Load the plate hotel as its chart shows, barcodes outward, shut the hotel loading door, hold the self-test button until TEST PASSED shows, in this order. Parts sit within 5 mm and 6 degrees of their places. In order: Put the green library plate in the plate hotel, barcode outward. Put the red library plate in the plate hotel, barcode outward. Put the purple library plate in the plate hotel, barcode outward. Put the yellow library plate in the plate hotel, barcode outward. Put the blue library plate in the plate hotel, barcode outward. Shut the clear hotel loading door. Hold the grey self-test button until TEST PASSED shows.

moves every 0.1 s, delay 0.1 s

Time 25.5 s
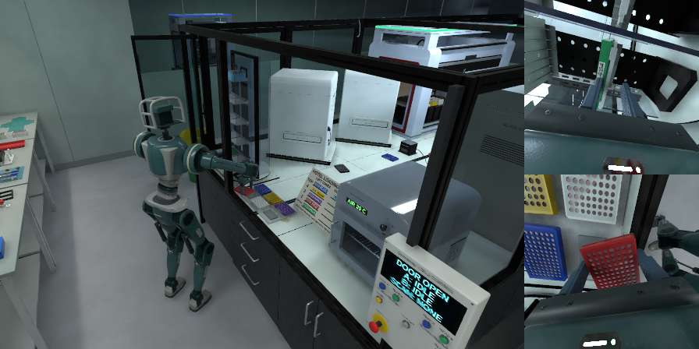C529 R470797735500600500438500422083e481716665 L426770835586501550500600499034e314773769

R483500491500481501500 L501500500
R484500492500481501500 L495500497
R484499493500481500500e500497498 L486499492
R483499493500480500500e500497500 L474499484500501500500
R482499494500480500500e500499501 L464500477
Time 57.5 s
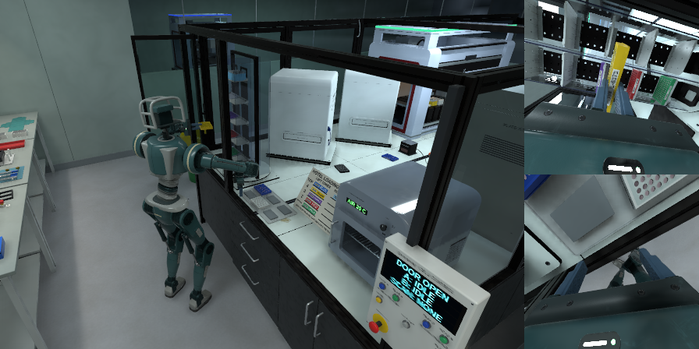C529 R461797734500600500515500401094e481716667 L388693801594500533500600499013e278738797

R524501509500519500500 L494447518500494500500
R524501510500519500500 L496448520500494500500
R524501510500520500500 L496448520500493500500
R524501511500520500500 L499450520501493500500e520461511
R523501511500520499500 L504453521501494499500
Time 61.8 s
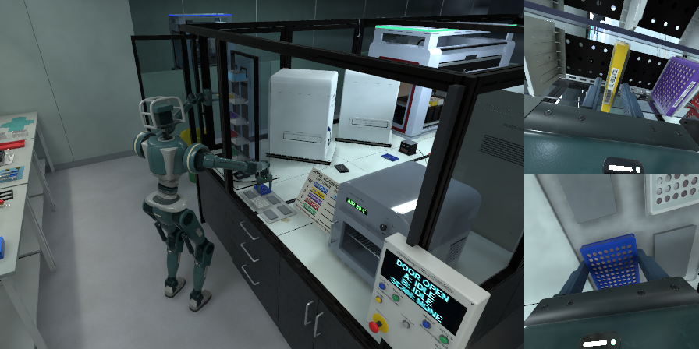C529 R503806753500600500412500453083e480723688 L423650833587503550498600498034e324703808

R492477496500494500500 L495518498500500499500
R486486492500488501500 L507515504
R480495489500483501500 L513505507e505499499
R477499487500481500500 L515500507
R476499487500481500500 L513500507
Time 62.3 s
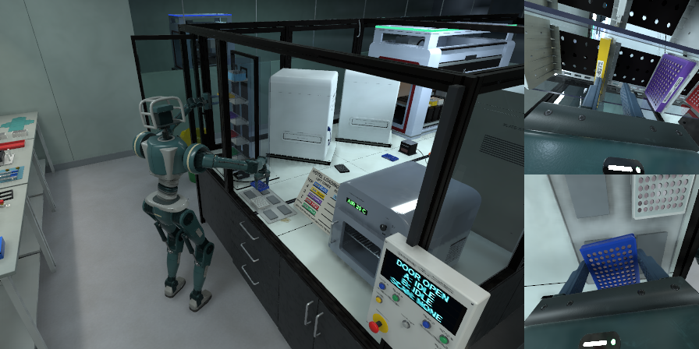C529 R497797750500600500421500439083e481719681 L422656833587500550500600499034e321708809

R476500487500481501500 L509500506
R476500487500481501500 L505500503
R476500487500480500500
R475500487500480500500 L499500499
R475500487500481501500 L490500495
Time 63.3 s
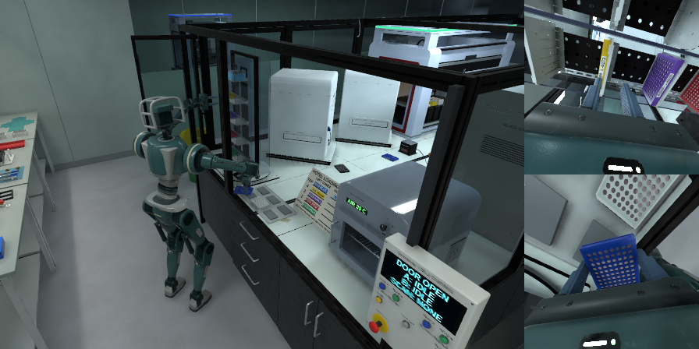C529 R471797737500600500482500402083e481716667 L414657827587500550500600500034e315711809

R474500491500480500500 L484542476500506500500e471531496
R474501491500480501500 L487547476500507500500
R474500491499481501500 L489548476499507500500
R475500492500482500500 L489546477500506500500
R484500496500489500500 L493528486500504500500
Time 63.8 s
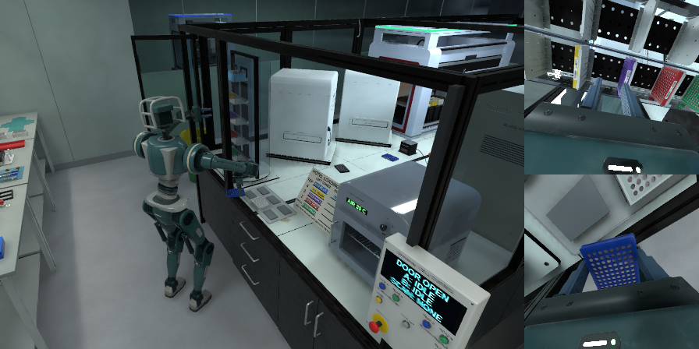C529 R457797732500600500519500402083e481716666 L404678814592500540500600500034e300727807

L498510495
hold
hold
R488500497500492500500 L495520491500503501500e485509494
R476500495500483500500 L490540481500506500500e471521485
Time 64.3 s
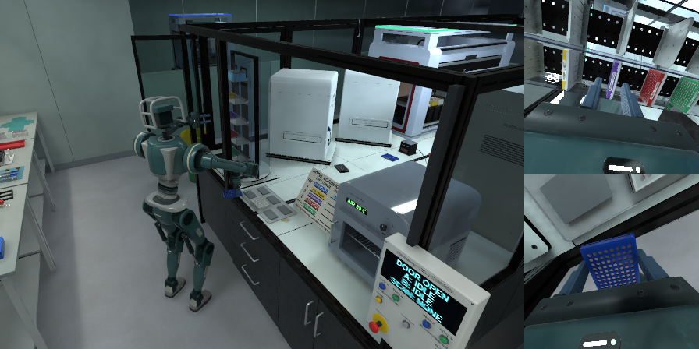C529 R453797731500600500528500404083e481716666 L403685811593500537500600500034e295733804

R471500493500480500500 L487549476500507500500e466527478
R472500493500480500500 L487549476500507500500e467526475
R472501494500481500500 L488548476500507500500e467522474
R472501494500481501500 L489548476500506500500e467518473
R472500495500481501500 L488548476500506500500e468515471
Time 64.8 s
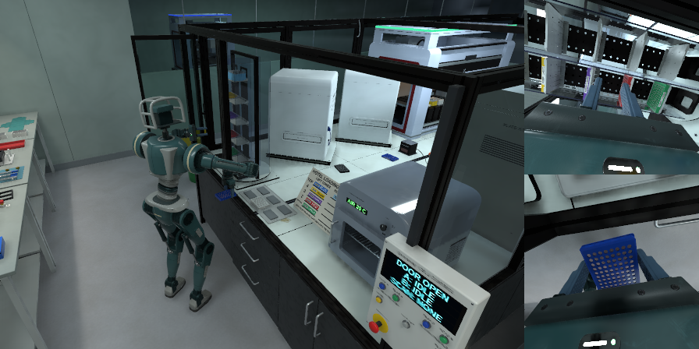C529 R439797728500600500559500419083e481719671 L397709799597500526500600500034e279745793

R471499497500481500500 L488548476500507500500
R471497504500481500500 L488547477500507500500
R470494513500480500500e496508538 L488549476500507500500
R469491523500481500500e493506548 L488549476500507500500
R468489531500482500500e489505554 L488548476500507500500
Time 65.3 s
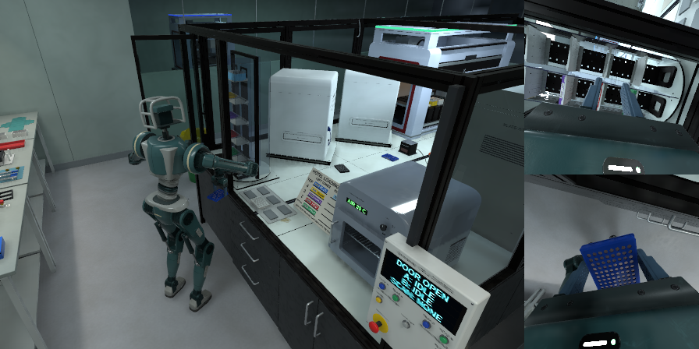C529 R423796729500600500584500445083e480723684 L390735786599500514500600500034e263752777

R468487538500482501500e483502557 L488548477500507501500
R468486541500482501500 L488549476500507501500
R473488534501486500500 L488548476500507500500
R481491524501490500500 L489548475500507500500
R490495514500494500500 L492545473500507500500
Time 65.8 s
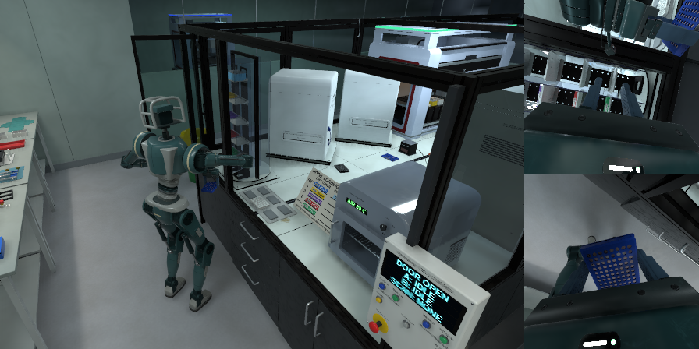C529 R407789748500600500597500474083e471724712 L384761773600500501500600500034e255753766

R495498507500497501500 L497543470500508500500
L504538465500509501500
R500500501 L509534461500510501500
R500500500 L509525468500508500500
L507516478500506500500
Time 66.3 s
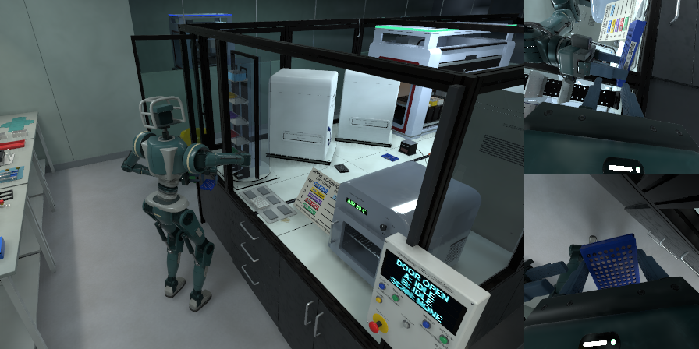C529 R404788752499600500598501480083e469724716 L384783756599500486500600500034e259758763

R500500500500500499500 L504509487500504501500
R500500500 L502504494
L501501498
hold
L500500500
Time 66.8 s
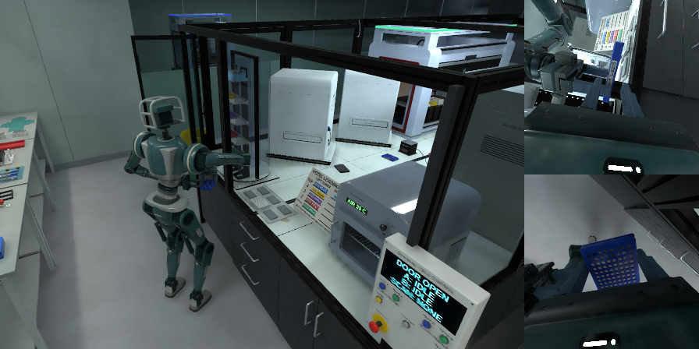C529 R403788752500600500598500480083e469724716 L386788749598500480500600500034e262761763

hold
hold
L508499498
L517499495500499500500
L521499494
L519500496
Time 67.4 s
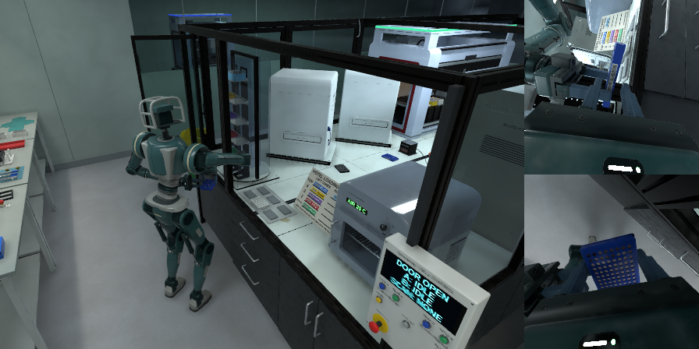C529 R404788752500600500598500480083e469724716 L390788748598500481500600500034e265763763

L514500498
L509500498
L504500499
hold
hold
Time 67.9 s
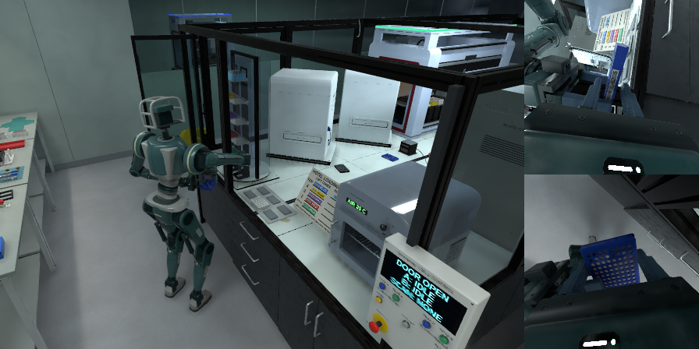C529 R404788752500600500598500480083e469724716 L396788747598500481500600500034e270767763

L500500500500500500473
hold
hold
hold
hold
hold
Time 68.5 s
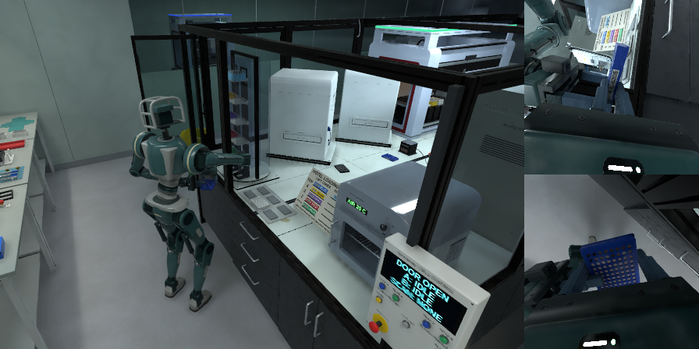C529 R404788752500600500598500480083e469724716 L396788747598500481500600500014e270767763

hold
hold
R500500500500500501514
R500500500500500501511
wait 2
R500492500
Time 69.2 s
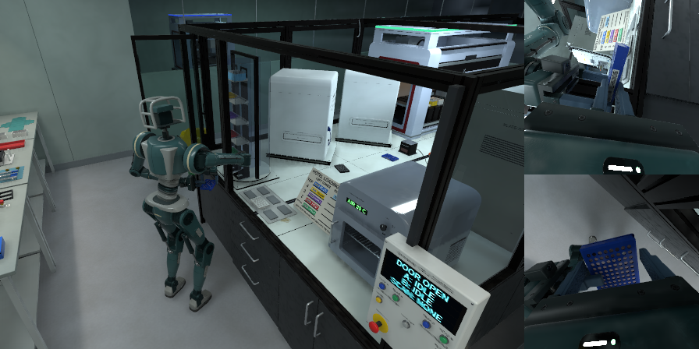C529 R404788752500600500598500480094e469724716 L396788747598500481500600500013e270767763

R500477500
R504474493 L500499507500499500500
R511486481 L499498518500496500500
R519503470 L499494531500493500500
R525514464 L498488539500490500500
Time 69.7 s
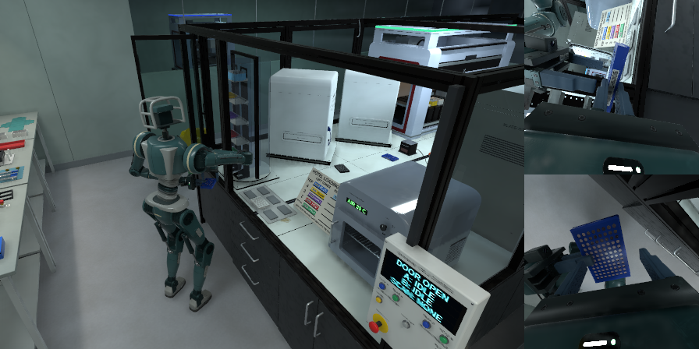C529 R407780747500600501598500480094e472720713 L395787752599500485500600500013e270766763

R529523462e518500450 L497475539500490500500
R530530462 L497460530500492500500
R528532467 L497448521499493498500
R523526474 L496447518500494499500
R515517483 L496447517500494499500
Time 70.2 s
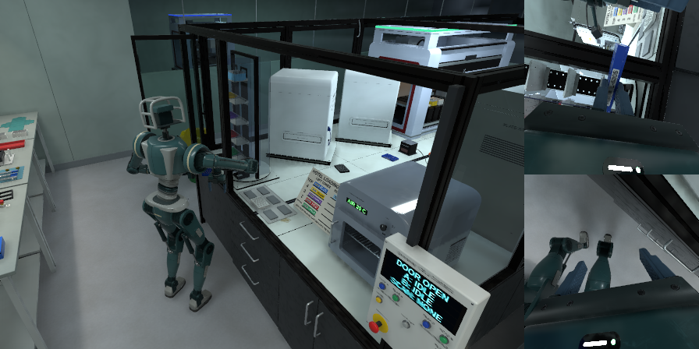C529 R422794728499600500598501480094e480721687 L394769768600500500500600500013e265762765

R507508492 L497446517500495500500e498489514
L497446516500495500500e501488519
L497446517500495499500e503487521
L499448520500494499500e508487524
L503451524500495500500e513486528
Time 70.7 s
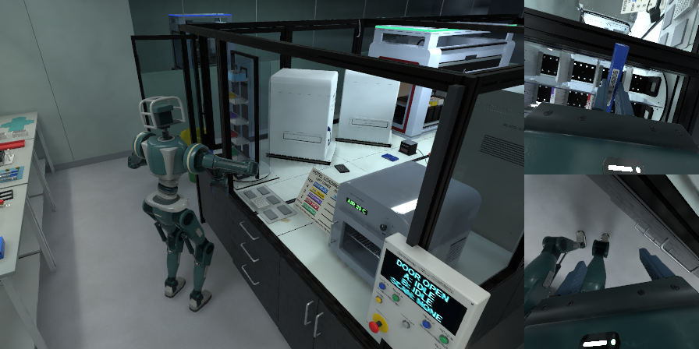C529 R424797725500600500598500480094e481721680 L392740777600500509500600500013e264756773

L505451527500495500500e517483531
L505450526500495500500e518479532
L503448524500495499500e517476530
L500445520500495499500
L496444515500495500500
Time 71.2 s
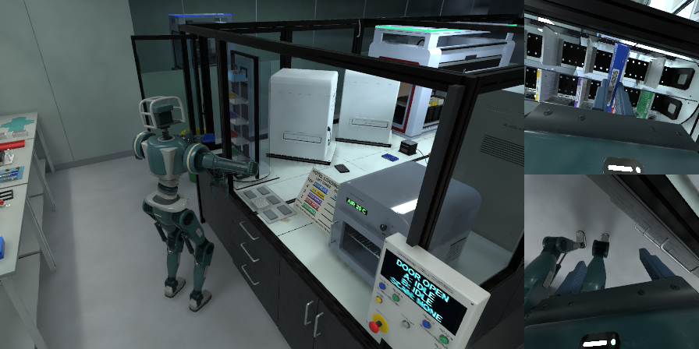C529 R424797725500600500598500480094e481721680 L394712791598500519500600500013e272745790

L492444510500495500500
L489444507500495500500e512466521
L488444505500494500500e510463521
L489444507501494499500
L493445512501495499500
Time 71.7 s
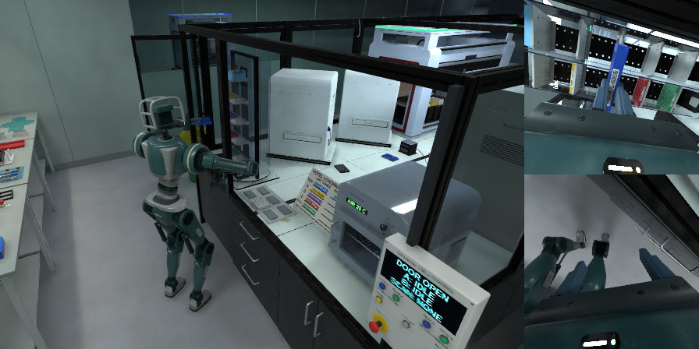C529 R424797725500600500598500480094e481721680 L389682795596500529500600500013e280728802

L496445516500495500500
L496446516500494500500
L496446516500494500500e516462508
Re500500500 L496446516500495500500e516461505
L497447516501495499500e517463502
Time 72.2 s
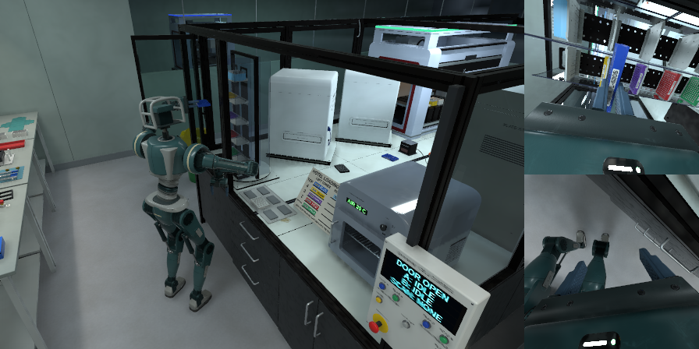C529 R424797725500600500598500480094e481721680 L386652804593500538500600500013e289708809

L497447517501494499500
L497446517500494500500
L496446516500495500500
L499449516500495499500
L504454517501495499500
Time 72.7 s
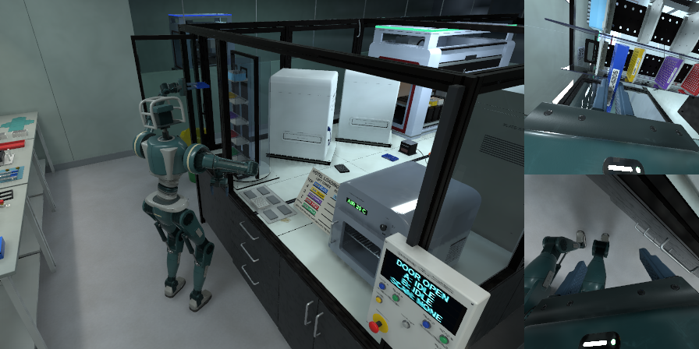C529 R424797725500600500598500480094e481721680 L385624812589500546500600500013e299687808

L516463518501496500500
L531474520e526477491
L541486519500499499500
L545494517
L540498513
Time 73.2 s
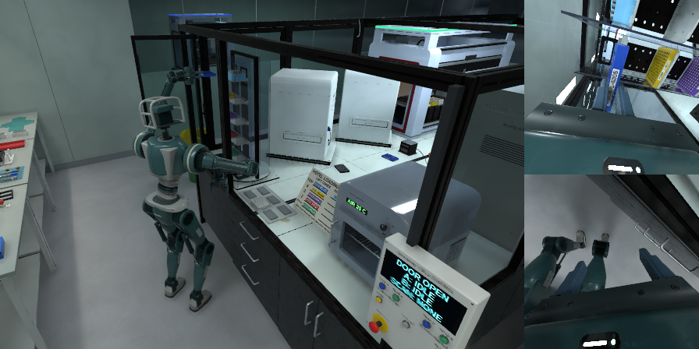C529 R424797725500600500598500480094e481721680 L398609822587500550500600500013e312673804

L530499509
L518500505
L508500502
L503500501
hold
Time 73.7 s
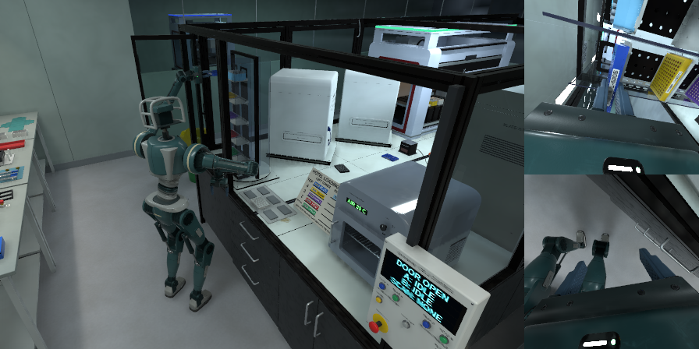C529 R424797725500600500598500480094e481721680 L410608826586500550500600500013e322671801

hold
hold
L500500500500502500500
L502500500500504500500
L510501506
L521502511500502500500
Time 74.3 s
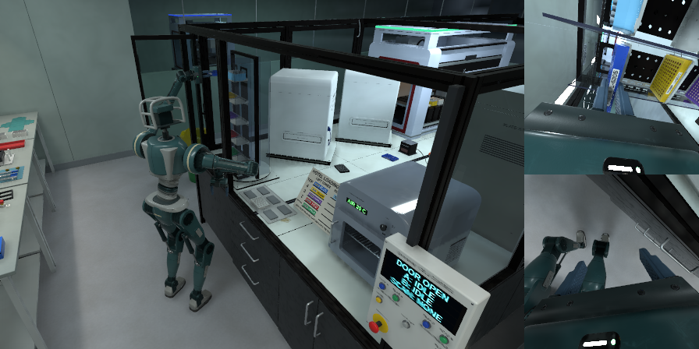C529 R424797725500600500598500480094e481721680 L410608826588500548500600500013e322672801

L530504516499501501500
L532505518499500502500
L522505512499499502500
L510506506
L502505503
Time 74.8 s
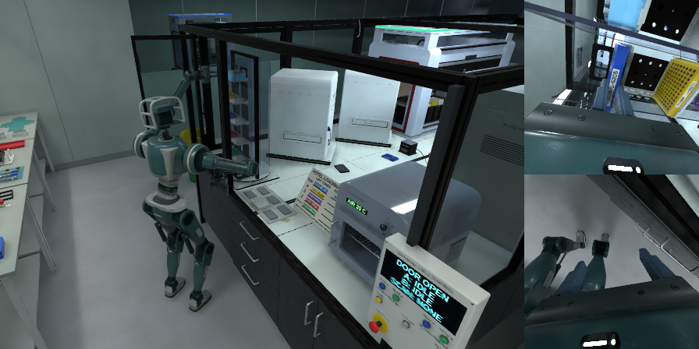C529 R424797725500600500598500480094e481721680 L424610833589503546498600498013e332670797

hold
L500501500500500501500
hold
hold
hold
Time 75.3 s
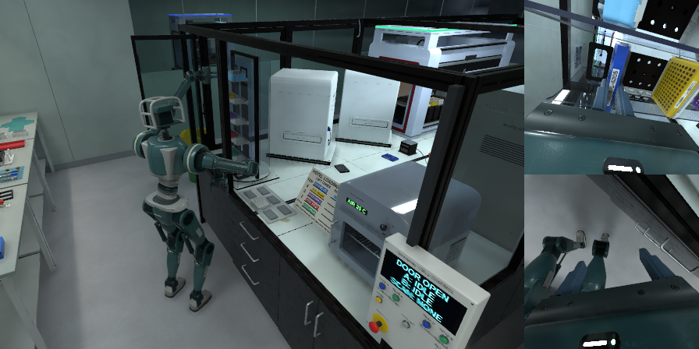C529 R424797725500600500598500480094e481721680 L424612834588504547497600498013e333670797

L500500500500500500521
hold
hold
hold
hold
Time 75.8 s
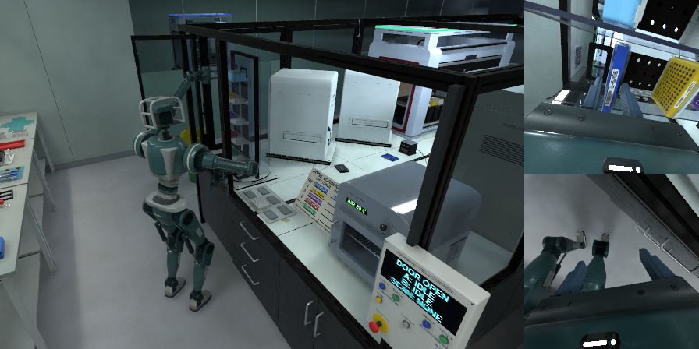C529 R424797725500600500598500480094e481721680 L424612834588504547497600498034e333670797

hold
L499500499
L490500495501498498500e488503507
L482502492501496497500
L485511494
L496519498500500499500
L508515504
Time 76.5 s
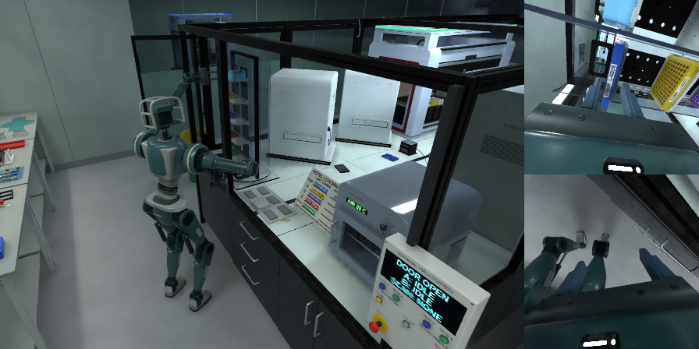C529 R424797725500600500598500480094e481721680 L419613831587500550500600499034e327673801

L513505507500500500500
L515500507
L514500507
L509500505
L504500503
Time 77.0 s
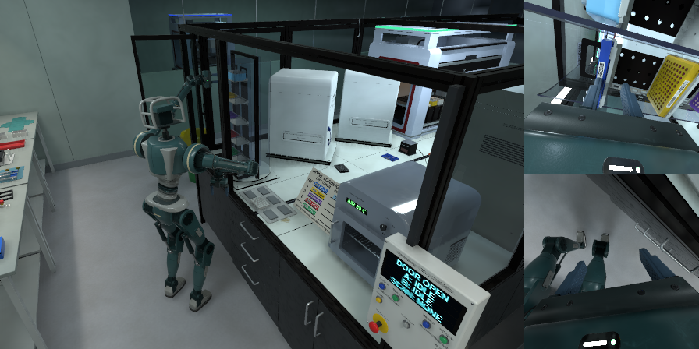C529 R424797725500600500598500480094e481721680 L425617834587500550500600499034e331675800

hold
L499499499
L492499495
L483498491
L474494486
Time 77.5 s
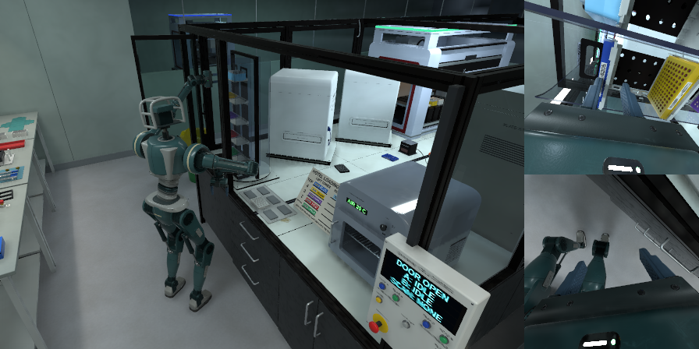C529 R424797725500600500598500480094e481721680 L425617834587500550500600499034e331675800

L469489482
L468482481e479490502
L469477482
R500500500 L476481486
L484487490
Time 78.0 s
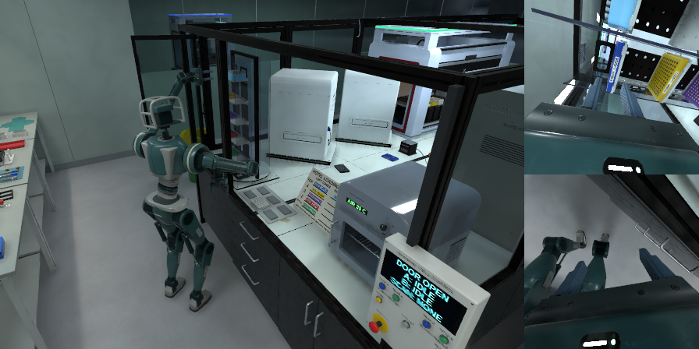C529 R424797725500600500598500480094e481721680 L409610825587500550500600499034e321672802

L492493495
L497496498
L499499500
hold
hold
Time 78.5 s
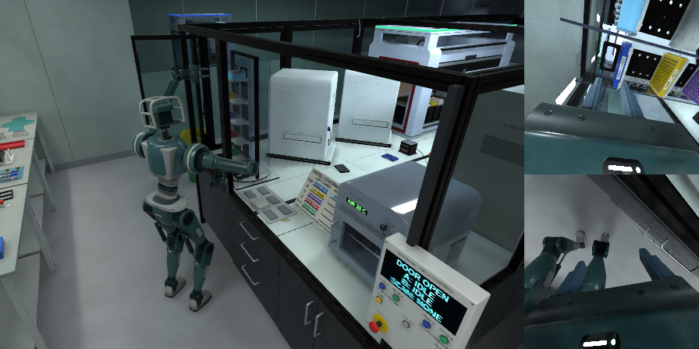C529 R424797725500600500598500480094e481721680 L404606822587500550500600499034e319670801

L487503501500499500466
L473505502
L458507504500499500500
L448509504500498500500e462514508
L444511504500498500500e457517507
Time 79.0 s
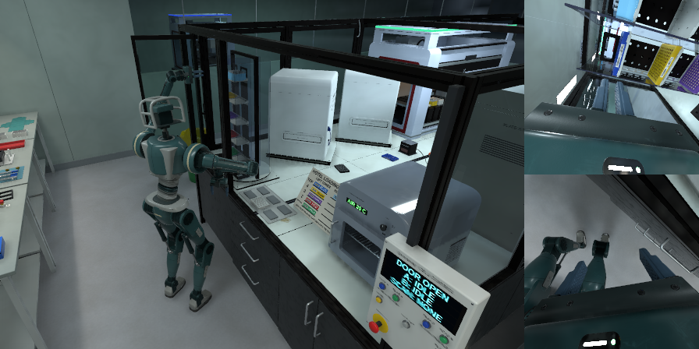C529 R424797725500600500598500480094e481721680 L391608823586500551500600499009e312673804

L444511504500498500500e459516504
L445511504500498501500e460516501
L445510504500498501500
L445510505500498500500
L445511505499498500500
